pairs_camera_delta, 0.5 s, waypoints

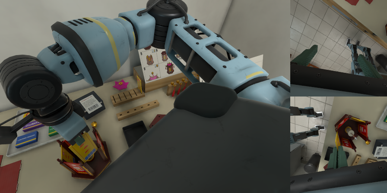R -185 119 367, 1 69 72, -82 -41 40, 2. L -434 326 30, -1 69 72, 71 -51 49, 110. Base. Head -45 46. Camera 1394, 0 -69 -72

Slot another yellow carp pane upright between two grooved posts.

R: position x=+0 y=+39 z=+41 grip=-2 | base forward=+0 left=+0 turn_left=+0.0
